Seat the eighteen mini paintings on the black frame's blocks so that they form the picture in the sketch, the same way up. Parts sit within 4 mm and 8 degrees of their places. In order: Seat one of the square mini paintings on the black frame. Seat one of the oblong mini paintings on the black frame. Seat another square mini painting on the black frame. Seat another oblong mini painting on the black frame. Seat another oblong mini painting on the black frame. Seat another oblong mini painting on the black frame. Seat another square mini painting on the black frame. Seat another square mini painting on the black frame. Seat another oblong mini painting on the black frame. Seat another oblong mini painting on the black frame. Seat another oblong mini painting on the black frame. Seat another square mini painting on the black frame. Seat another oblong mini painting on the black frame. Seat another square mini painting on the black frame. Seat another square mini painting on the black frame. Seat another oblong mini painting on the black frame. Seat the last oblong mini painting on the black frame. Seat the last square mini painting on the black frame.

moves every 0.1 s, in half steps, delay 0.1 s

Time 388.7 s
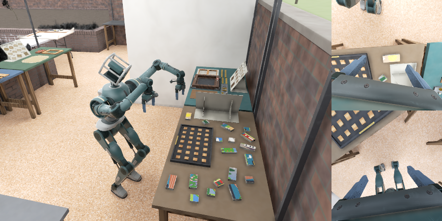C530 R466715630501600501449501414110e415693585 L531736718500600500550500587110e480676773

hold
B503500499
B510499498
B519498497
B529496495
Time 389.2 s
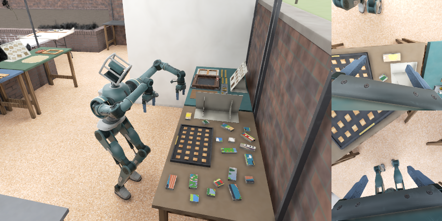C530 R469715627501600501449501414110e418693582 L534735715500600500551500586110e483676770

B539495493
B547495491
B553494490
B558493489
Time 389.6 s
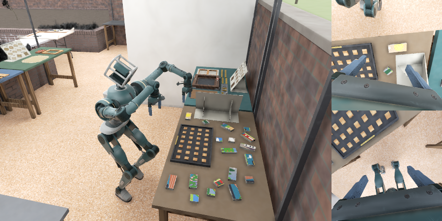C530 R483715613501600501446501416110e430693569 L550735700500600500553500585110e501676756

B563492488
B566492487
B568492487
B568492487
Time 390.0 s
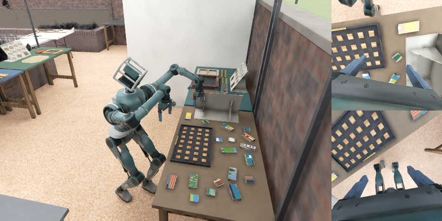C530 R502715591501600501443501418110e448693550 L573736676500600500556500583110e526676733

B567492488
B564493488
B560493489
B554494489
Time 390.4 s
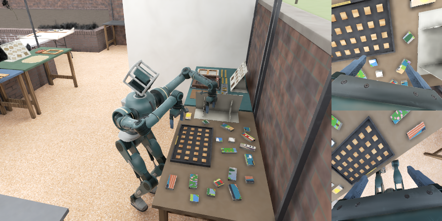C530 R521715570501600501440501420110e465693531 L595736652500600500559500581110e549676711

B548494491
B540495492
B532496494
B522498496
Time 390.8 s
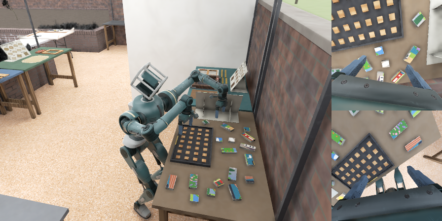C530 R532715555501600501438501421110e476693518 L608736635500600500561500579110e564676696

B513499498
hold
hold
hold
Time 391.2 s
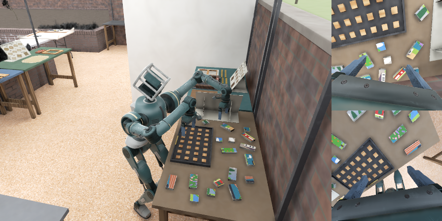C530 R534715553501600501438501422110e478693515 L610736633500600500561500579110e567676693

hold
hold
R500504500 L500504500
R500514500e500514500 L500514500e500514500
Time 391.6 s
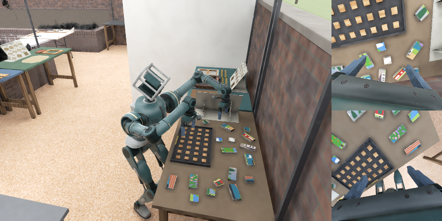C530 R534715553501600501438501421110e478694515 L610736633500600500561500579110e567677694

R500530500e500530500 L500530500e500532500
R500538500e500540500 L500538500e500540500
R500534500e500536500 L500534500e500536500
R500522500e500522500 L500520500e500522500
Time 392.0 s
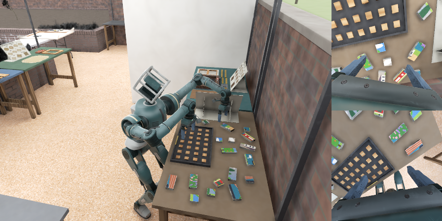C530 R534722553501600501438501422110e478701515 L610743633500600500561500579110e567684694

hold
R500500500
hold
L500502500
hold
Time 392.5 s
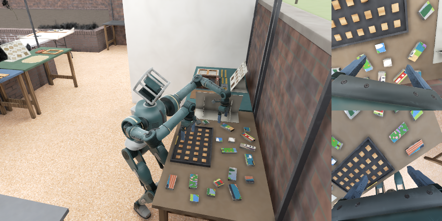C530 R534723553501600501438501422110e478702515 L611744633500600500561500579110e567685693

R489504495500502500500 L499490506500502500500
R472512488500504500500e465494481 L496470515500508500500
R450522477500506500500e437484470 L495446525500514500500
R433528469500508500500e412478466 L495428533500520500500
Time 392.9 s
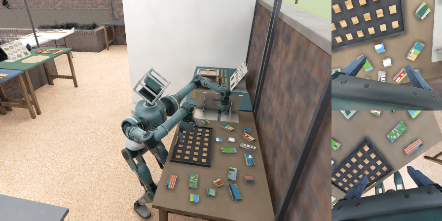C530 R529726551501600500436501423110e471700512 L610738636500600500566500575110e565684696

R418534463500512500500e392478465 L492414542500526500500
R405540457500514502500e382494464 L489402552502530500500
R396544452502514502500e382520466 L487398566502534500500
R394544452502514502500e383540470 L486406577502536500500e464482529
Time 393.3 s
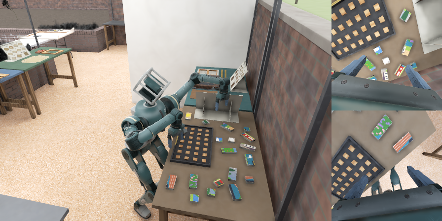C530 R509734541501600501429501430110e446700504 L608717647500600500581500559110e560682702

R396544452500516502500e382548480 L484420591502540500500e450470531
R396544450498516500500e378552493 L482432603502542500500e438470535
R394546450498514500500e374556505 L479450612500542500500e437478539
R394544452500514502500e373558518 L478468618500544500500e435486543
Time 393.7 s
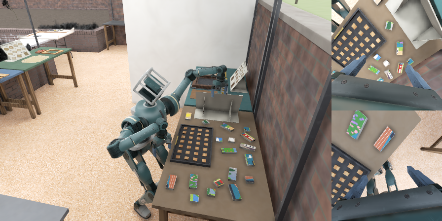C530 R486744531501600500421501438110e419711502 L604702668500600499595500532110e548677710

R396544452500516502500 L479482622502544500500e435490541
R396544450500516502500 L479492626502542500500e439498541
R396544450500514502500 L479498626502542500500e442500536
R396544450498514502500 L477500626502542500500e448502531
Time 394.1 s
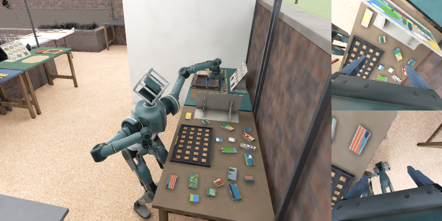C530 R463754520501600501415501448110e392725513 L599700695500600499600500500110e535677719

R396544450498514502500 L477500626504542499500e455504524
R398544452500514500500e410532595 L479500626504542499500e467510523
R405542453500514500500e421502598 L480500618502538500500e476512519
R411536456498514502500e437476587 L482502605502534502500e481506511
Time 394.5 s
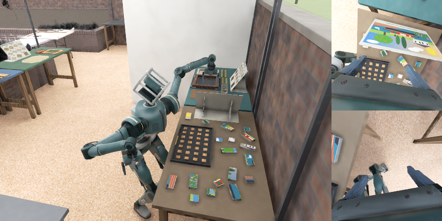C530 R441764510501600501410502457110e372732533 L595700721500600499595499469110e528679724

R428530464498512502500e457468571 L486502589504528501500e486498502
R444524472498508502500e473468550 L487500568504522499500e492496501
R463514481e484478530 L492500546502516500500e496498501
R484506490500502500500e494490513 L497500523
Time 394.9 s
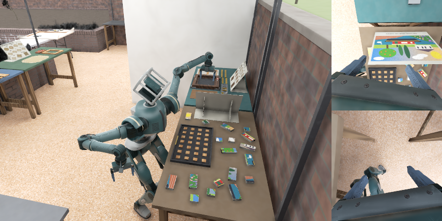C530 R428769504500600500407500462110e366726545 L592700736500600499588500453110e526679725

hold
hold
hold
hold
R500500500 L505510481500498500460
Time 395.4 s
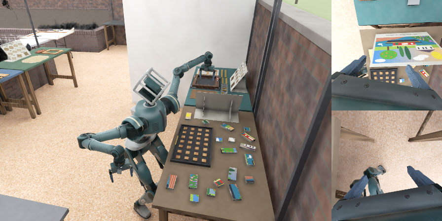C530 R428769504500600500407500463110e366726545 L592700737500600500588500453110e526679725

L511522462
L518536443500498500500
L522546426500496500500
L528556409500494500500e508502499
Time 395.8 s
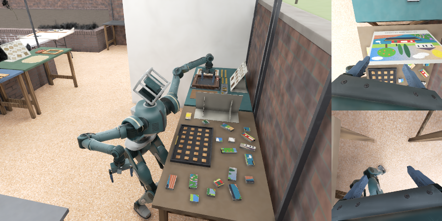C530 R428769504500600500407500463110e366726545 L595706727500600500589501454082e526681726

L530562399498494500500e517498494
L531566393498494500500e527500490
L533568392498494500500e538500485
L535568392500494500500e548500479
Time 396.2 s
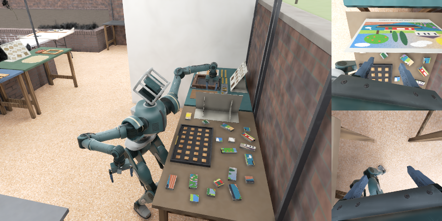C530 R428769504500600500407500463110e366726545 L601719705500600501591501458070e532680724

L535566390500494498500e555500472
L537568390498494498500e560498465
L537568392498494500500e565498457
L540568394498494500500e569498446
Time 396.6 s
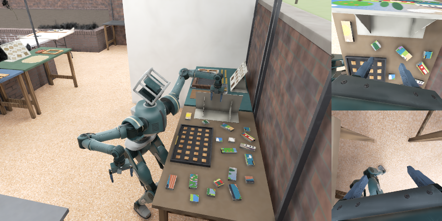C530 R428769504500600500407500463110e366725545 L609734682500600501593501462070e544679716

L539568392498494500500e568498436
L539568392498494498500e568500424
L542568393498494498500e567504416
L541568391e569520418
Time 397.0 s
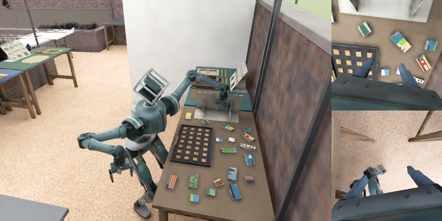C530 R428769504500600500407500463110e366726545 L617749659499600501594501467070e559679699

L543568391498496498500e572540423
L544568393498494498500e568552422
L540568397498494500500e561556417
L533574415500494500500e546550423
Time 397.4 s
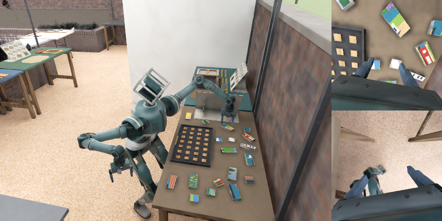C530 R428769504500600500407500463110e366726545 L625763636499600500596501470070e573689681

L524578440500496498500
L516572468
L508558487498500498500
L504532497
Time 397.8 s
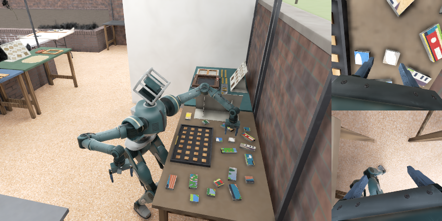C530 R428769504500600500407500463110e366726545 L630779625499600501596501473070e579697672

L502510500
hold
hold
hold
L502500500500484500500
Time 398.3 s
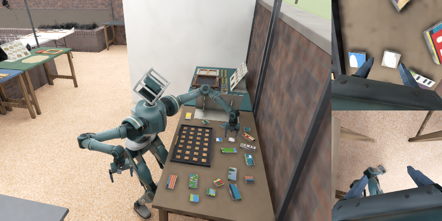C530 R428769504500600500407500463110e366725545 L630782625500600500596500472070e579698672

L502500500500466500500
L504502501500450500500e502504500
L506502501500436500500
L506502501500420502500
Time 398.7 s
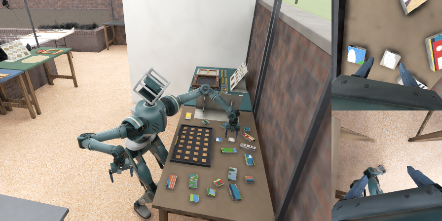C530 R428769504500600500407500463110e366726545 L631782625500600500600500501070e579698671

L506502499500410500500e502506500
L506502501500404500500
L508504503500404502500e502508500
L508502501500412500500e501504496
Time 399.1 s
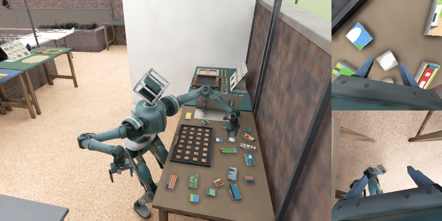C530 R428769504500600500407500463110e366726545 L632782625500600500577500563070e580699670

L504504501500424500500
L504500501500438500500
L504500501500454500500e505508503
L502500500500476500500
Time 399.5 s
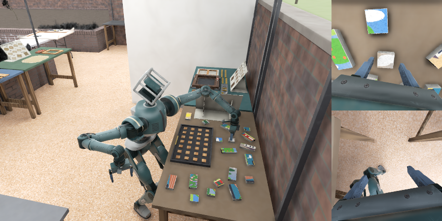C530 R428769504500600500407500463110e366726545 L633783625500600500534500594070e580699670

L500502500500492502500
L500500500
hold
hold
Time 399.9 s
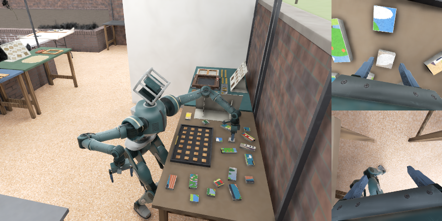C530 R428769504500600500407500463110e366726545 L633783625500600500528500596070e580700670

hold
L494508497
L489516493
L491522495
L496524499
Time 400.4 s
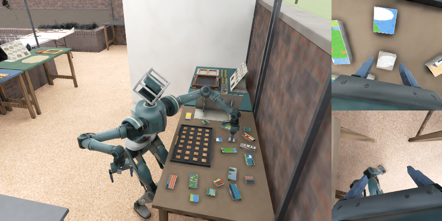C530 R428769504500600500407500463110e366726545 L632785624500600500528500596070e580701670

L498524500
L500518500
L502508500
hold
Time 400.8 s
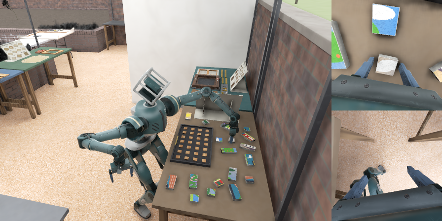C530 R428769504500600500407500463110e366726545 L632789624500600500528500596070e581702669

hold
L500502500500500500473
hold
L500500500
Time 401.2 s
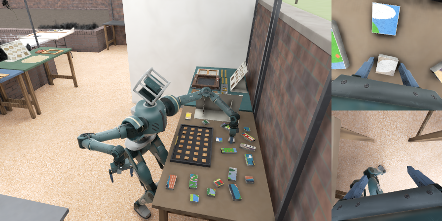C530 R428769504500600500407500463110e366726545 L632790624500600500528500596060e581703669

hold
hold
hold
L500500500500500500492
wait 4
L500480500
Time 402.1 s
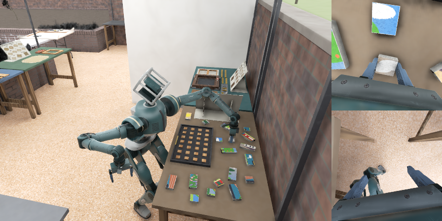C530 R428769504500600500407500463110e366726545 L632789624500600500528500596049e581702669

L500458500
L498434500500504498500
L492424501500514500500
L476434501500542500500
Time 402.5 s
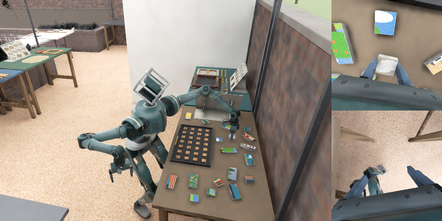C530 R428769504500600500407500463110e366726545 L631777624500600500532500595049e579697672

L458456502500570500500
L448478503500584500500
L448492503500590500500
L448500503500592500500
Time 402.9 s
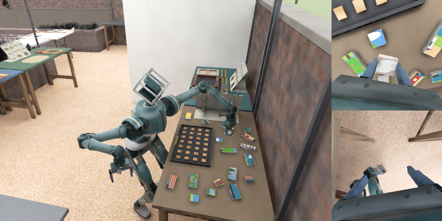C530 R428769504500600500407500463110e366726545 L621771625500600500580500560049e576694681

L446502503502592500500
L446500502500592500500
L446500502500592500500
L448498503500590500500
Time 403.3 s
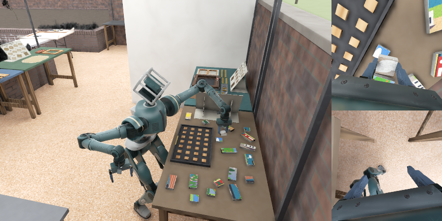C530 R428769504500600500407500463110e366726545 L609771625500600500600500495049e574694688

L448500503500590500500
L448500503500592500500
L446500503500592500500
L446500503500590500500
